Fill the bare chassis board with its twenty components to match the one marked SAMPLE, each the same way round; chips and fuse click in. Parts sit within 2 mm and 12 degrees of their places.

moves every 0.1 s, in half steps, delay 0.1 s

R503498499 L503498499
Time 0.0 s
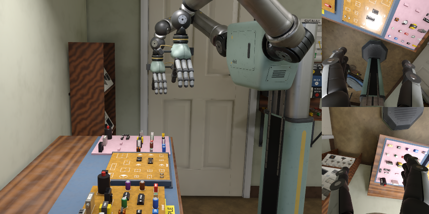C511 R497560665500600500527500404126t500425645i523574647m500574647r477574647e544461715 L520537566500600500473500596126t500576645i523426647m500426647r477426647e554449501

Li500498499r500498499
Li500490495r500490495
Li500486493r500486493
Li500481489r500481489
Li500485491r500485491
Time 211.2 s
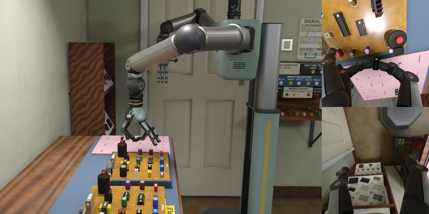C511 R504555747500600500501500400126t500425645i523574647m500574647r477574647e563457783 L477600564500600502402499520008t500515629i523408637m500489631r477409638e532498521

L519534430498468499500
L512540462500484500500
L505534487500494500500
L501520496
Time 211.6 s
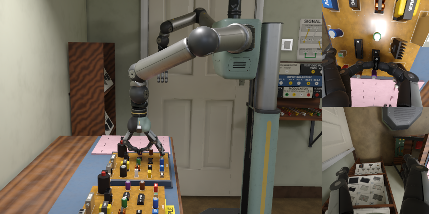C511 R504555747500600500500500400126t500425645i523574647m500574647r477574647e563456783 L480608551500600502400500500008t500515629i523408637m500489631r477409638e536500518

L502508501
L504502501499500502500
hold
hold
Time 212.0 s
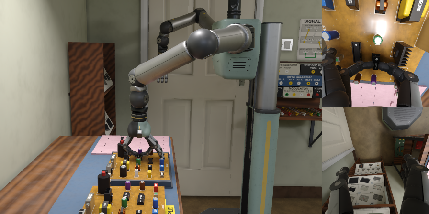C511 R504555747500600500500500400126t500425645i523574647m500574647r477574647e563456783 L480610551500600501400500499008t500515629i523408637m500489631r477409638e536501518

hold
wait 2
L499498502
hold
hold
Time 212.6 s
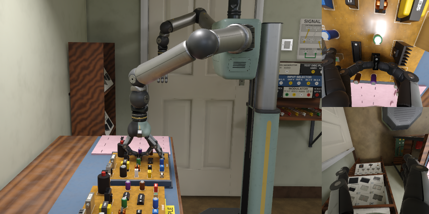C511 R504555747500600500500500400126t500425645i523574647m500574647r477574647e563456783 L480610551499600501400500499008t500515629i523408637m500489631r477409638e535501518

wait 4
L504498500
L506500500
L504502500
L504504500
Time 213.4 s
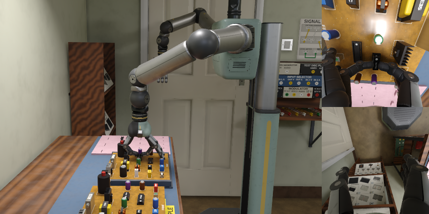C511 R504555747500600500500500400126t500425645i523574647m500574647r477574647e563456783 L481611551500600501400500499008t500515629i523408637m500489631r477409638e536501518

L502504501
L502506501
hold
L503504499
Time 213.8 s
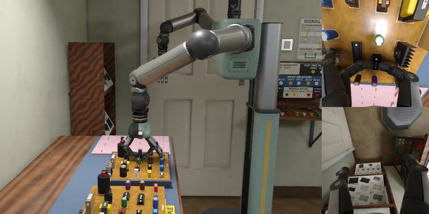C511 R504555747500600500500500400126t500425645i523574647m500574647r477574647e563456783 L481612551499600501400499499008t500515628i523408637m500489631r477409638e536502518

L503508499
L503514499
L503518499
L503522499
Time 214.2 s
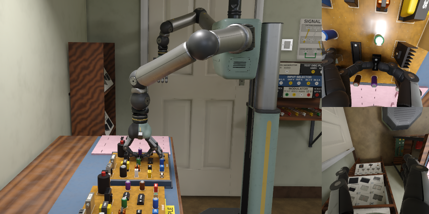C511 R504555747500600500501500400126t500425645i523574647m500574647r477574647e563456783 L480612551499600501400499499009t500515627i523408637m500488629r477409638e535502518

L503526499
L504528500
L504528500
hold
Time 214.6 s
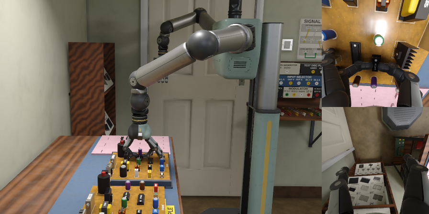C511 R504556748500600500501500400126t500425645i523574647m500574647r477574647e562456783 L480613551499600501400499499009t500514626i523408637m500487627r477408637e535502519

L505522498
L505514498
L504506500
L504500500
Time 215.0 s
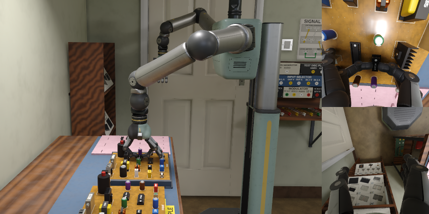C511 R504556747500600500500500400126t500425645i523574647m500574647r477574647e562456783 L480612551500600501400500499009t500514626i523408637m500488628r477408637e535502519

hold
hold
hold
L503504499
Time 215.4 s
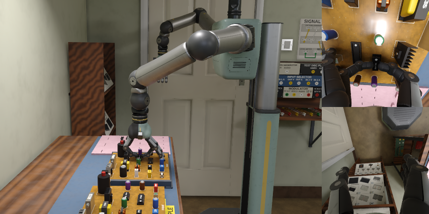C511 R504555747500600500500500400126t500425645i523574647m500574647r477574647e563456783 L480612551499600501400499499009t500515628i523408637m500488630r477408637e535502518

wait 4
L502498501
L502494501
L502492501
L502492501
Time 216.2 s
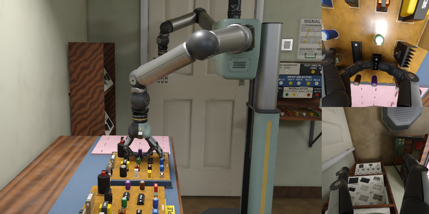C511 R504555747500600500500500400126t500425645i523574647m500574647r477574647e563456783 L480611551500600501400500499008t500515628i523408637m500489630r477408637e536502518

hold
hold
hold
hold
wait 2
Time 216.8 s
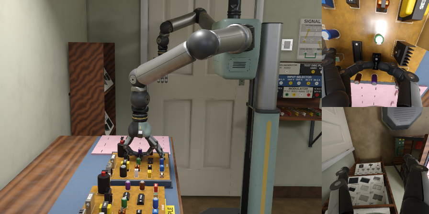C511 R504555747500600500500500400126t500425645i523574647m500574647r477574647e563456783 L481611552499600501400500499008t500515628i523408637m500489631r477408637e536501518

hold
L501500498500502500500
hold
L500502500
L502504501
L503504499
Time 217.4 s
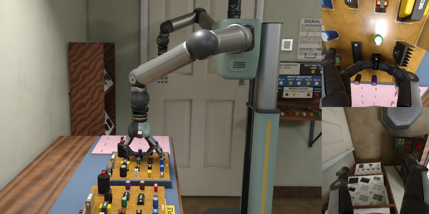C511 R504555747500600500500500400126t500425645i523574647m500574647r477574647e563456783 L480611551500600501400500500008t500515628i523408637m500489631r477408637e536502518

L503504499
L503506499
L503510499
L503514499
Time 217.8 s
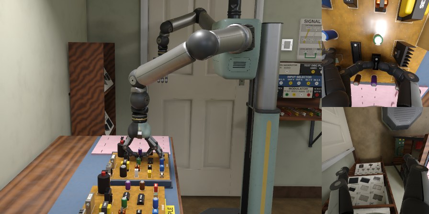C511 R504555747500600500500500400126t500425645i523574647m500574647r477574647e563456783 L480612551499600501400499500008t500515628i523408637m500489630r477408637e535502518

L503518499
L503522499
L504526500
L504528500
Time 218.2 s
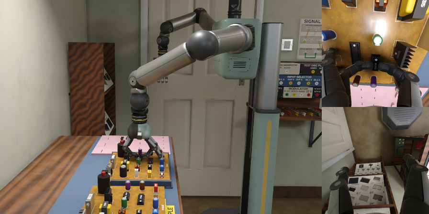C511 R504555747500600500501500400126t500425645i523574647m500574647r477574647e562456783 L480612551499600501400499500009t500515626i523408637m500488628r477408637e535503519

L505528498
hold
L505522498
L505514498
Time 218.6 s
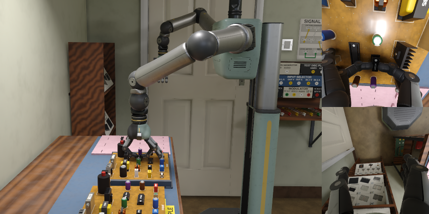C511 R504556748500600500501500400126t500425645i523574647m500574647r477574647e562456783 L480613552500600501400500500009t500515626i523408637m500487627r477408637e534503519

L505506498
L504500500
hold
L504502500
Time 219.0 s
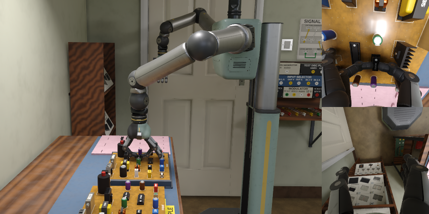C511 R504555747500600500500500400126t500425645i523574647m500574647r477574647e563456783 L480612551500600501400500500009t500515627i523408637m500488629r477408637e535502518

hold
hold
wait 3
L503500499
L502494501
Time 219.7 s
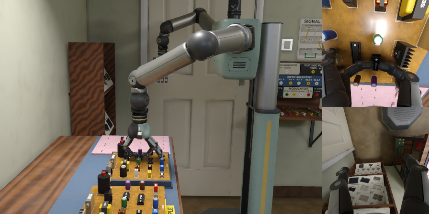C511 R504555747500600500500500400126t500425645i523574647m500574647r477574647e563456783 L480612551499600501400499500008t500515628i523408637m500489630r477408637e535502518

L502492501
hold
L503496499
hold
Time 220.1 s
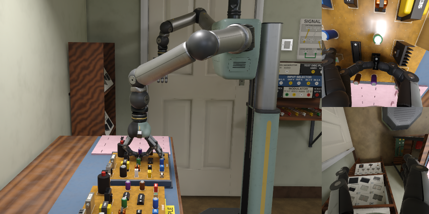C511 R504555747500600500500500400126t500425645i523574647m500574647r477574647e563456783 L480611551500600501400500500008t500515628i523408637m500489631r477408637e536502518

hold
L502498501
hold
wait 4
L503500499500498500500
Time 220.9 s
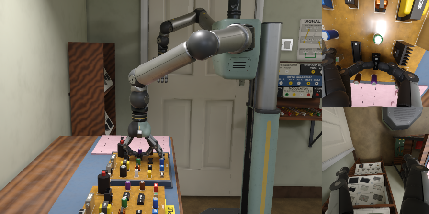C511 R504555747500600500500500400126t500425645i523574647m500574647r477574647e563456783 L480611552500600501400500500008t500515628i523408637m500489631r477408637e536502518

L503502499
L503504499
L502504501
L502504501
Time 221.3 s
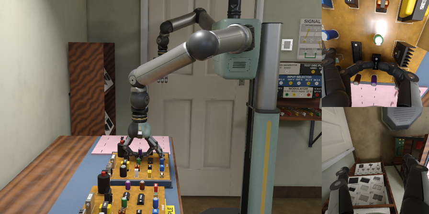C511 R504555747500600500500500400126t500425645i523574647m500574647r477574647e563456783 L480612551500600501400500499008t500515628i523408637m500489631r477408637e536502518

L502502501
L502502501
L502506501
L502510501
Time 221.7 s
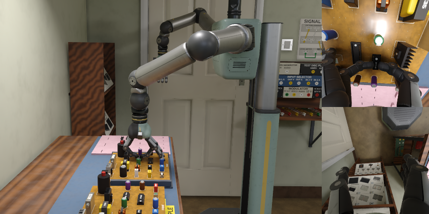C511 R504555747500600500501500400126t500425645i523574647m500574647r477574647e563456783 L480612551500600501400500499008t500515628i523408637m500489630r477408637e536502518

L503514499e492500505
L503518499
L503522499
L504524500
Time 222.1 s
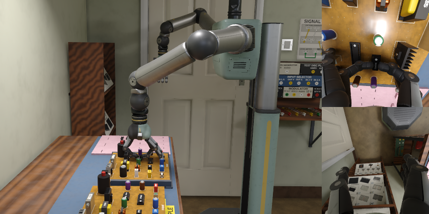C511 R504555747500600500500500400126t500425645i523574647m500574647r477574647e563456783 L480613551500600501400500499009t500514627i523407637m500488629r477407637e534502519

L504526500
hold
L504516500
L504510500
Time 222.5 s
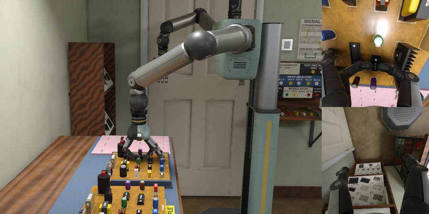C511 R504556747500600500501500400126t500425645i523574647m500574647r477574647e563456783 L480613551501600501400501499009t500514627i523407636m500488629r477407636e534502519

L504502500
L504496500
L504496500
L502498501
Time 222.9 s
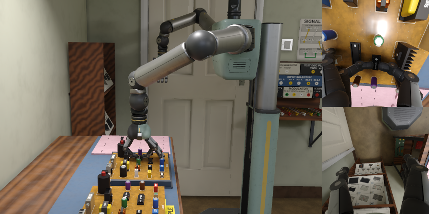C511 R504555747500600500500500400126t500425645i523574647m500574647r477574647e563456783 L480613551500600501400500499008t500515628i523408637m500489630r477408637e535502519

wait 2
Lm500502499
L502502501t500499500m500501500
Lt500501500m500499500
hold
L502500501t500502500m500499500
L502498501t500502500m500498500
L502492501t500504500m500496500
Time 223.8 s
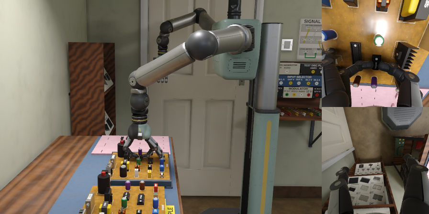C511 R504555747500600500500500400126t500425645i523574647m500574647r477574647e563456783 L480613551500600501400500499010t500516628i523408637m500488630r477408637e535502518

L501480503
L497460514t500502500i500496498m500496500r500496498
L494442534i500493495r500493495
L486436567500502500500i500493494r500492494
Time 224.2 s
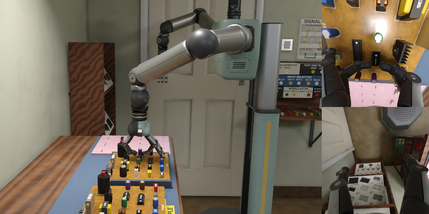C511 R504555747500600500500500400126t500425645i523574647m500574647r477574647e563456783 L480606554500600501400500499018t500519628i523405636m500484630r477405636e535499518

L476440600t500500501i500496496
L470456623500502500500i500498498e424482561
L470478627500502500500r500497497
L468490633500504500500i500496497r500498498
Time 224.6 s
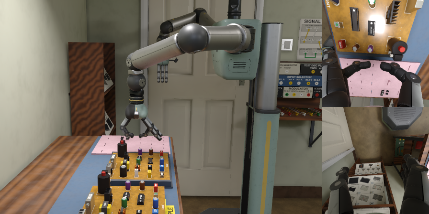C511 R504555747500600500500500400126t500425645i523574647m500574647r477574647e563456783 L474596576499600501400499501019t500519629i523405635m500483630r477400631e521496530

L471496630r500497498
L470498632500502500500i500495496r500496496e429498606
L470502634i500496496r500498498e431488617
L469510631499502502500i500496496r500499499e442500623
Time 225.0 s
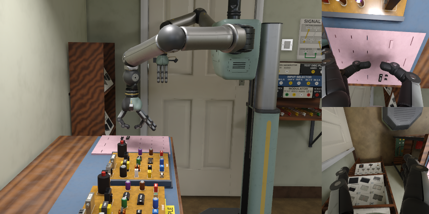C511 R504556747500600500500500400126t500425645i523574647m500574647r477574647e563457783 L467595606500600501400500503019t500519629i523401632m500483630r477398629e505495553

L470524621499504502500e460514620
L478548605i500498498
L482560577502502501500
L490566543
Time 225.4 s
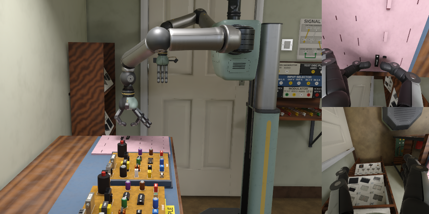C511 R504556748500600500500500400126t500425645i523574647m500574647r477574647e563457783 L461603631500600500400500505019t500519629i523402633m500483630r477397629e498502577

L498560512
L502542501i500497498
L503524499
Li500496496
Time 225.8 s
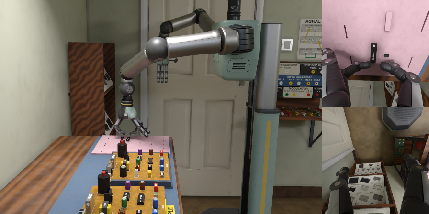C511 R504555747500600500501500400126t500425645i523574647m500574647r477574647e563457783 L460614635500600501400500505019t500519629i523402633m500483630r477397629e498508581

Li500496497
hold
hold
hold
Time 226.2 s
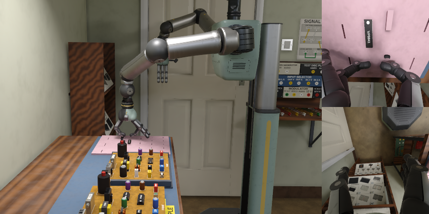C511 R504555747500600500500500400126t500425645i523574647m500574647r477574647e563457783 L460615635500600501400500505019t500519629i523398629m500483630r477397629e498508581

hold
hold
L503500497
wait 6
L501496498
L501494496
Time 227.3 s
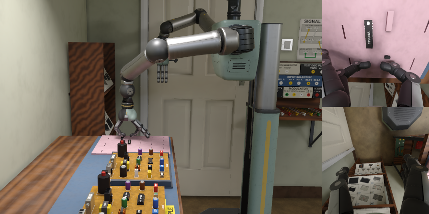C511 R504555747500600500501500400126t500425645i523574647m500574647r477574647e563457783 L460615635500600501400500505019t500519629i523398629m500483630r477397629e498508581

L505490487500498500500
L509486476500496500500
L511488459500494500500
L514494445500494500500
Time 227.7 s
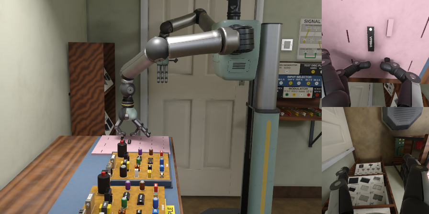C511 R504556747500600500500500400126t500425645i523574647m500574647r477574647e563457783 L462613630500600501400500502019t500519629i523398629m500483630r477397629e499506575

L515498442500492500500
L515502448500492500500
L511508464
L507512481500498500500
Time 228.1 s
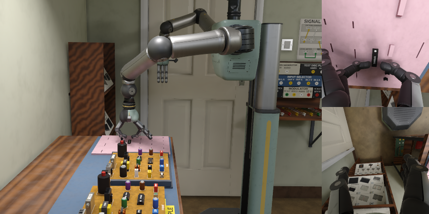C511 R504555747500600500501500400126t500425645i523574647m500574647r477574647e563457783 L464614619499600501400500497019t500519629i523398629m500483630r477397629e501506565

L503508492
L501504496
hold
hold
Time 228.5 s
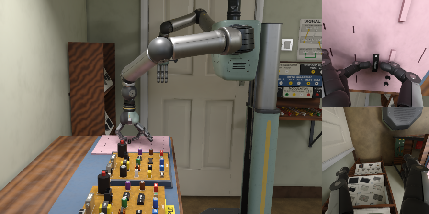C511 R504556747500600500500500400126t500425645i523574647m500574647r477574647e563457783 L464615618500600501400500497019t500519629i523398629m500483630r477397629e502507565

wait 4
L502500501
L502504501
L503508499
L503510499
